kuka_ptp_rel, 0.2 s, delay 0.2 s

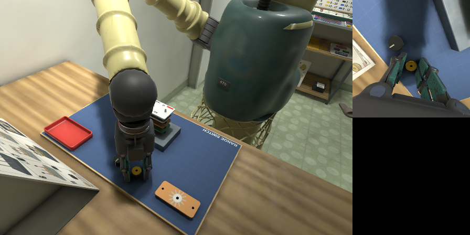R joints 125 12 56 94 -55 -67 10, 732 85 833, 0 0 -100, -80 60 0, 33. Torso joints 409. Camera 927 346 1291, -59 -47 -65, -68 73 10

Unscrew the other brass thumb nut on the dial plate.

PTP_REL {A1 3.51, A2 -0.89, A3 -1.85, A4 -0.76, A5 4.26, A6 -0.32, A7 15.58}
GRIP(32.7)
